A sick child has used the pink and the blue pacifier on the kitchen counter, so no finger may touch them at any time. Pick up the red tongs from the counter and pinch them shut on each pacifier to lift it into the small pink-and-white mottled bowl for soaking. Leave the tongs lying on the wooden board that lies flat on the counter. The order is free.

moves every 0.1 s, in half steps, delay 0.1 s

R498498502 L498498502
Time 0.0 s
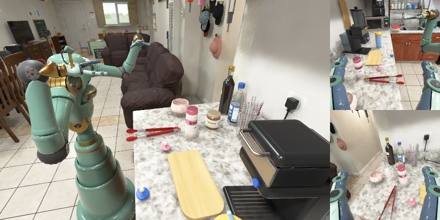C530 R448527378584507553552516416083t500451596i500549597e406586348 L465528487519507402402508481083t500550596i500451597e423578532

R498500502
R504504501502500502500
R516510501502500509500e506502503
R528520501503502515500e513504505
R540530504504502519500e517508507 L496500501
R550540506506502523500e520510512
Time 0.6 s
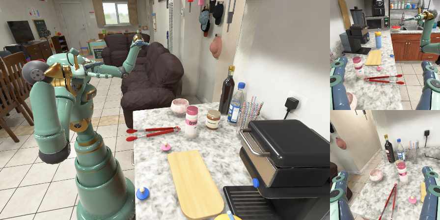C530 R452529378584511553550521416083t500450596i500549597e408586348 L465528487519507402402508481083t500550596i500451597e423578532

R559550509504502529500e522510514
R566562517502502533500e526512515
R568572525501502537500e529512518
R568580536498502540500e533512521
R565588543494500542500e536510525
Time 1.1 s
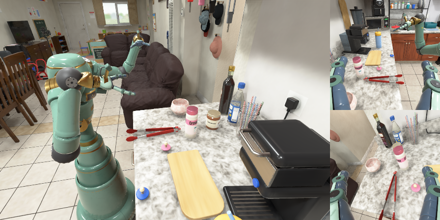C530 R469545381579533552541536416083t500450596i500549597e414589352 L465528487519507402402508481083t500550596i500451597e423578532

R561594553490500543500e537512528
R554598559484502542500e537510528
R545600564480502539500e537508530
R535600564477500536500e535508529
R525596562473498534500e535506529
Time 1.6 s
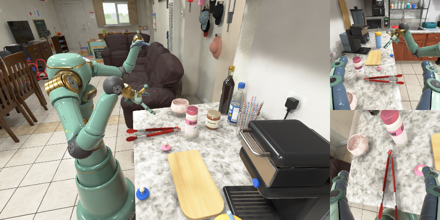C530 R485571395560565546525539411083t500450596i500549597e423592359 L465528487519507402402508481083t500550596i500451597e423578532

R515590560470498529500e535504531
R508582554469500525500e531502530
R501572547470500521500e527500528
R497562538471498515500e526500525
R496552532473498511500e522500523
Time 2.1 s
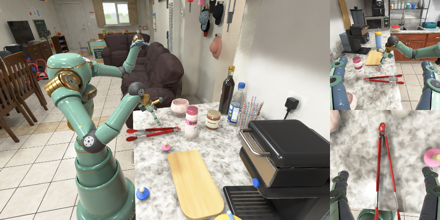C530 R489595410540588525518519403083t500450596i500549597e431593367 L465528487519507402402508481083t500550596i500451597e423578532

R495542524476498508500e519500520
R495530517483498505500e513498515
R496520511487498504500e510498510
R497510506
hold
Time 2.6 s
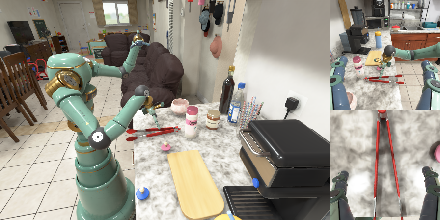C530 R488605416534594507519501402083t500450596i500549597e435593371 L465528487519507402402508481083t500550596i500451597e423578532

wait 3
R496498499
hold
R496496499
hold
hold
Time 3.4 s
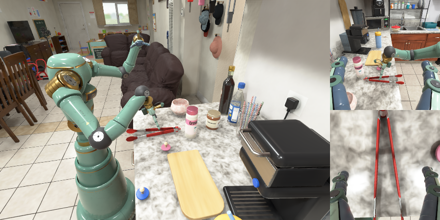C530 R488606416534594507519500402083t500450596i500549597e435593371 L465528487519507402402508481083t500550596i500451597e423578532

R498502500t500501500i500499500
R502514500498502500500t500505500i500495500e502496498
R508528502e501492494
R512538502t500505500i500496500
R514542503t500504500i500496500
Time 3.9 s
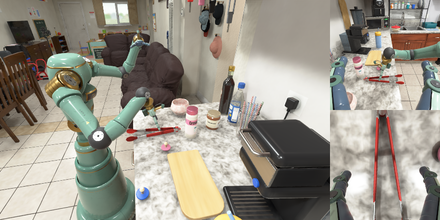C530 R489609416534594506518499402079t500454597i500545597e435592370 L465528487519507402402508481083t500550596i500451597e423578532

R512538502t500509502i500485502
R510532502t500501500i500498500
R506526501t500511501i500482500
R504520501t500497499i500506499
R502510500i500506499
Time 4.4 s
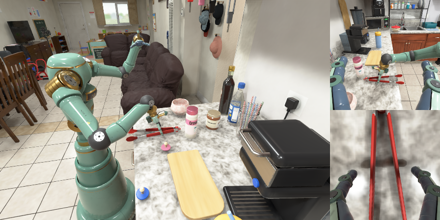C530 R492619416534594506518500402062t500462598i500535598e434594371 L465528487519507402402508481083t500550596i500451597e423578532

hold
hold
Ri500502499
Rt500506500i500496500
Rt500514500i500489500
Rt500512500i500489500
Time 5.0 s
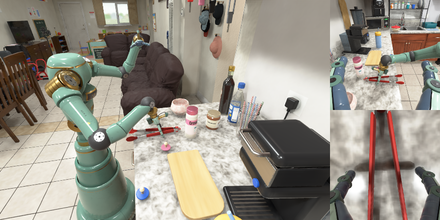C530 R493620417534594506518500402070t500460597i500540597e434595372 L465528487519507402402508481083t500550596i500451597e423578532

Ri500489499
Rt500503500i500489500
Rt500502500i500488500
Rt500504499i500488500
Rt500506500i500490500
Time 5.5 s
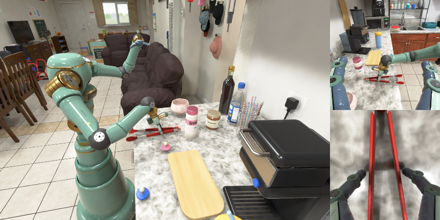C530 R493620417534594506518500402040t500472597i500524597e434595372 L465528487519507402402508481083t500550596i500451597e423578532

Rt500512500i500500499
Rt500508500i500499499
Rt500504499i500491497
R498500500t500504498i500480494
Rt500507497i500476491
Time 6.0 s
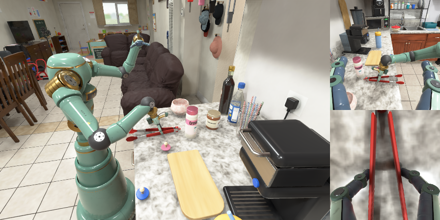C530 R493620417534594506518500402031t500479597i500521597e434595372 L465528487519507402402508481083t500550596i500451597e423578532

Rt500510497i500481493
Rt500513496i500486495
Rt500514496i500491498
hold
R498496502t500509498
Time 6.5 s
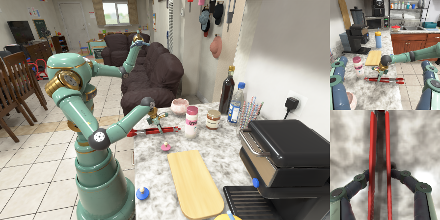C530 R493620417534594506518500402018t500481595i500510595e434595372 L465528487519507402402508481083t500550596i500451597e423578532

R501488506500496498500t500505499i500491497
R503476515503490494500t500503499i500492497
R505458527504482489500i500493498
R505442538505476485500t500504499i500494498
R503436539505472483500i500495499
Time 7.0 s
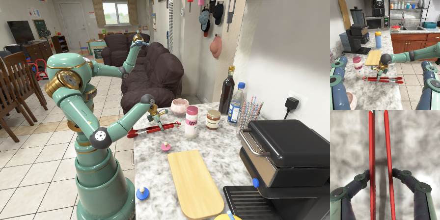C530 R494616420537592510525500403021t500480596i500512596e435594372 L465528487519507402402508481083t500550596i500451597e423578532

R497436536505470483500t500505499
R490438529507470485500
R485440524507472485500t500505499
R482444517509472485500i500492497e501494494
R479448512511470486500
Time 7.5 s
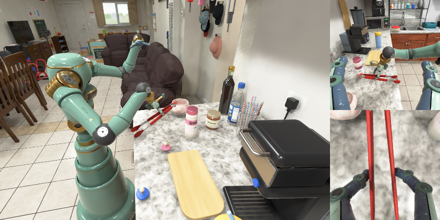C530 R493599429545585526549500413025t500479596i500514598e439590372 L465528487519507402402508481083t500550596i500451597e423578532

R471452503511470486500
R461454492511472486500
R452460485511472486500i500492498
R445464477512470488500t500505499
R445468469514470490500
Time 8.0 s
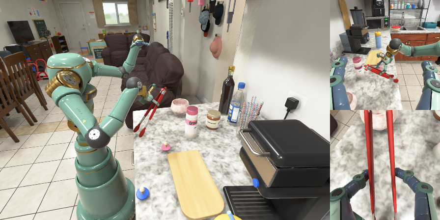C530 R485587429547576546571500429025t500478596i500515597e434587365 L465528487519507402402508481083t500550596i500451597e423578532

R446472461514472490500
R451478456514472490500e433482446
R454484452514472490500e428486453
R462490452514474492500
R470494454511476494500
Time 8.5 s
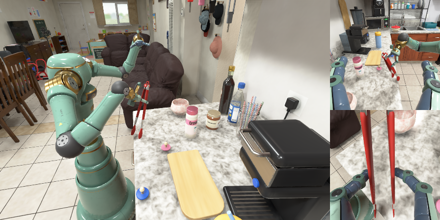C530 R471580419538564567587500450025t500478596i500514597e417582350 L465528487519507402402508481083t500550596i500451597e423578532

R479498459509480494500
R484502466509484496500
R490502478506490499500
R494500487
R498486489500504500500
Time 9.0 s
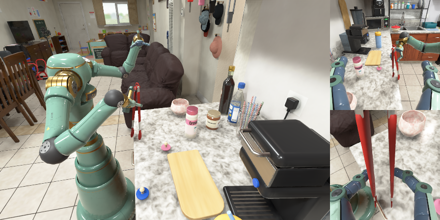C530 R466579410529556578594500465025t500478596i500514597e407586348 L465528487519507402402508481083t500550596i500451597e423578532

R498468487500512500500
R500448480500520500500
R500438467500526500500
R504440448500530500500
R507450432500534500500
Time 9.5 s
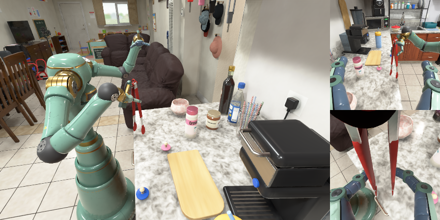C530 R467569405538556573589500454026t500478596i500515598e407583346 L465528487519507402402508481083t500550596i500451597e423578532

R510468416500536500500
R512486405500536500500
R512496398500536500500
R512498398500536500500
R512496398500536500500
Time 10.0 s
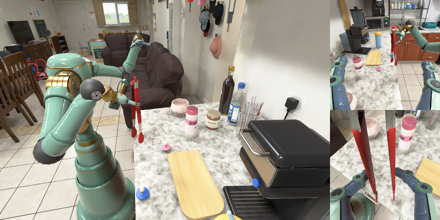C530 R471562382560556558569500428026t500478596i500515598e404585347 L465528487519507402402508481083t500550596i500451597e423578532

R512496398500536500500
R512498398498536500500
R513498401498536500500
R514498407500534500500
R510500414500530500500
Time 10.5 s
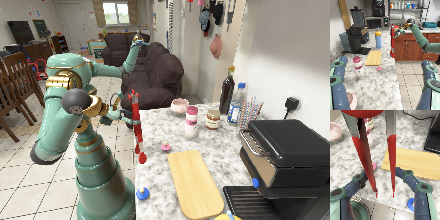C530 R475562354575556535542500409026t500478596i500515598e402585346 L465528487519507402402508481083t500550596i500451597e423578532

R508506428500526500500
R505510444498522500500
R502510460498516500500
R502510470500512500500
R501506484500508500500
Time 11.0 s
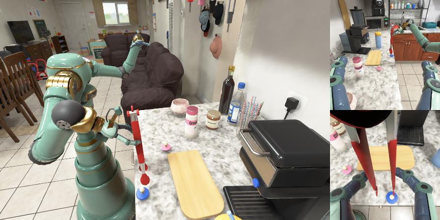C530 R478565335581556517521500402026t500478596i500515598e401584346 L465528487519507402402508481083t500550596i500451597e423578532

hold
hold
hold
hold
hold
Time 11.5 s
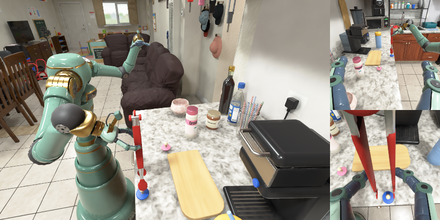C530 R479566333581556515517500402026t500478596i500515598e401584346 L465528487519507402402508481083t500550596i500451597e423578532

R497498504
hold
R495496503
hold
hold
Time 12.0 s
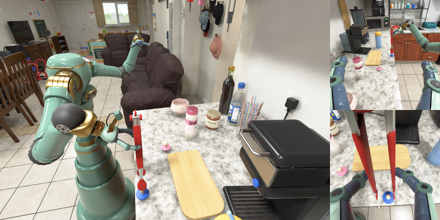C530 R479566333581556515518500402026t500478596i500515598e401584346 L465528487519507402402508481083t500550596i500451597e423578532

R498498502500504498500
R498498502500510498500
R497498504500518500500
R497496504500522500500
R497496504500526500500
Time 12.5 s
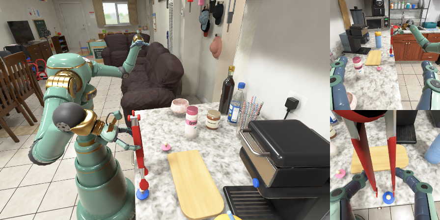C530 R479566333582556509510500401026t500478596i500515598e401585346 L465528487519507402402508481083t500550596i500451597e423578532

R495496503500528500500
R495498503500528500500
R498498502498526500500
R498498502498522498500
R498496502500518498500
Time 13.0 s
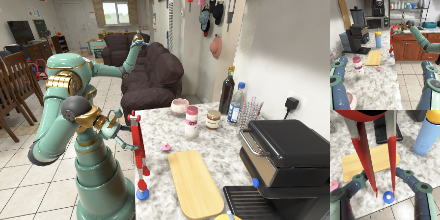C530 R479566333582556488486500401026t500478596i500515598e400586346 L465528487519507402402508481083t500550596i500451597e423578532

R497496504500514500500
R497498504500510500500
R498498502500506500500
hold
hold
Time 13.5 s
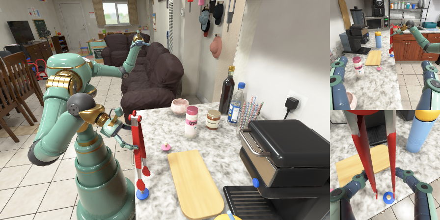C530 R479566333580555479474500403026t500478596i500515598e400586346 L465528487519507402402508481083t500550596i500451597e423578532

hold
Re507504503
Re522518512
Re537528521
Re544530527
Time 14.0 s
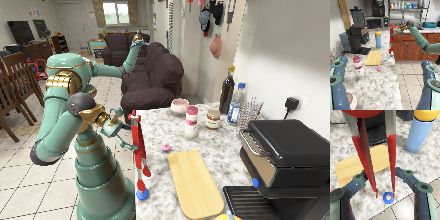C530 R479566333580556479474500403026t500478596i500515598e402588348 L465528487519507402402508481083t500550596i500451597e423578532

Re547526531
R495498503i500491496e548524534
Re550522536
Re539514528
hold
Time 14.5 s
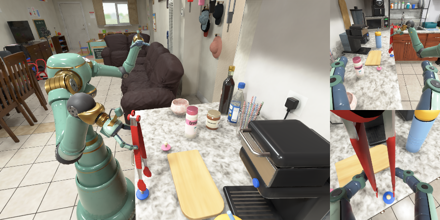C530 R479566333580555479474500403026t500478596i500514597e414595356 L465528487519507402402508481083t500550596i500451597e423578532

hold
R496500499
R494508497e488504498
R493520495e476508495
R491524494
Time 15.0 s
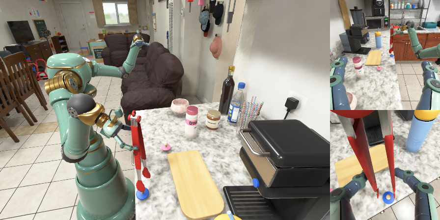C530 R479567333580556479474500403026t500478596i500514597e415596358 L465528487519507402402508481083t500550596i500451597e423578532

R493524497
R494522499
R494518501
hold
R496500501
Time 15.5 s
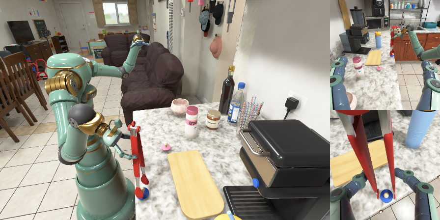C530 R478573331580555479474500403026t500478596i500514597e410600359 L465528487519507402402508481083t500550596i500451597e423578532

hold
hold
R498498502t500508499i500490497
Rt500514496i500481492
Rt500521493i500473485
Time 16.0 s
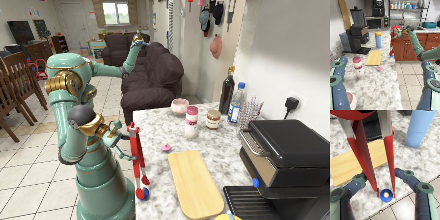C530 R477574331580555479474500403025t500478596i500514597e410600359 L465528487519507402402508481083t500550596i500451597e423578532

Rt500520492i500473484
Rt500518493i500477486
hold
hold
hold
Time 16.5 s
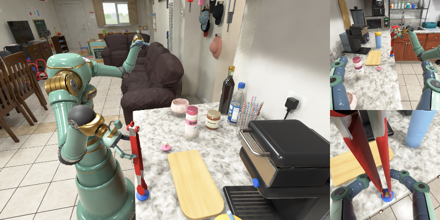C530 R478574331580556479474500403014t500483596i500508595e410600359 L465528487519507402402508481083t500550596i500451597e423578532

R500482508500496500500
R503464517500492500500
R505446527500488500500
R508432534500484500500e517450467
R513422547500480500500e514436460
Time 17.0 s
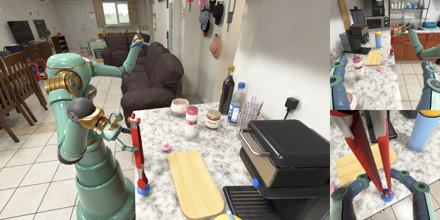C530 R479567335581556483479500402014t500483596i500509595e412596357 L465528487519507402402508481083t500550596i500451597e423578532

R519422561500478500500
R522436576500476500500
R526454588500476500500
R528474595500476500500
R530488599500478500500e524476501
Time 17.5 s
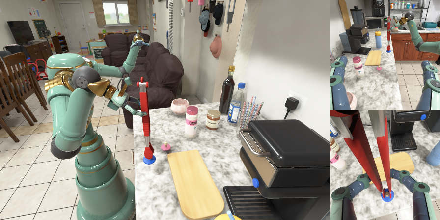C530 R484551352583556499499500400014t500484596i500509595e417581349 L465528487519507402402508481083t500550596i500451597e423578532

R530494599500478498500e527480505
R530496599500478498500e535480511
R530496599500478500500e543484519
R532496600500478500500e555490531
R532496600500478500500e563496543
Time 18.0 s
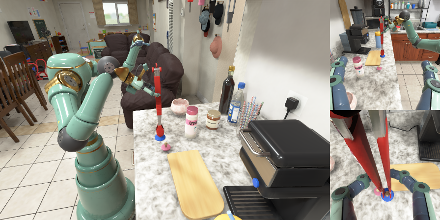C530 R493549378581556516519500402014t500484596i500509595e425575351 L465528487519507402402508481083t500550596i500451597e423578532

R531498602500478500500
R529496601500478498500t500518492i500477487
R530496599500478498500
R530496599500478500500
R530496599502478500500
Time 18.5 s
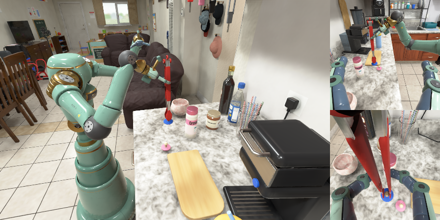C530 R502549405577556532539500408014t500484596i500509595e441574364 L465528487519507402402508481083t500550596i500451597e423578532

R530496597502478500500
R532496598500478500500e543494573
R532498598500478500500e538492577
R530498599500478498500e533488574
R530496597500478498500e529480573
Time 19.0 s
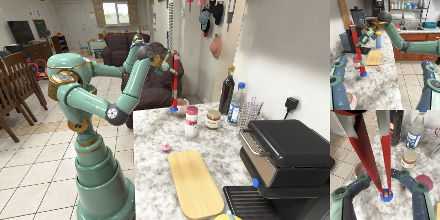C530 R511549432568556547557500418014t500484595i500509596e453572382 L465528487519507402402508481083t500550596i500451597e423578532

R530496596500478500500e524478576
R529498591500480500500
R526502585500482498500
R521504569500484498500
R516508554500488500500
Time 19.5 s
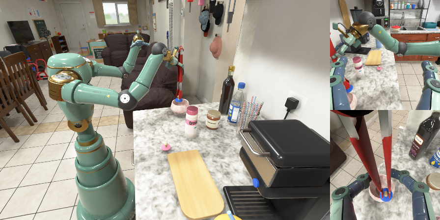C530 R519549458558556559571500430014t500484595i500509596e458566401 L465528487519507402402508481083t500550596i500451597e423578532

R510510541502490500500
R506510530502492500500
R503506515
hold
R496498497
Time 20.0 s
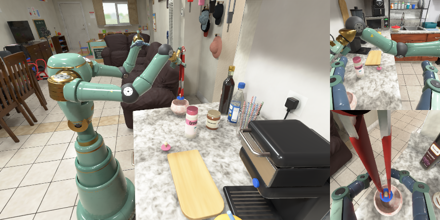C530 R522552469553556564577500436014t500484595i500509596e459563409 L465528488519507402402508481083t500550596i500451597e423578532

hold
hold
hold
R497498495
R497498493
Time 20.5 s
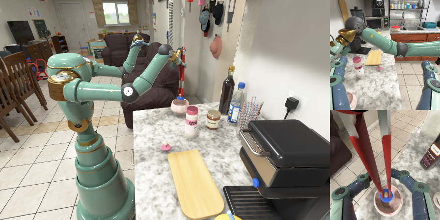C530 R522552469553556564577500436014t500484595i500509596e459563409 L465528487519507402402508481083t500550596i500451597e423578532

R497498493
hold
hold
hold
hold
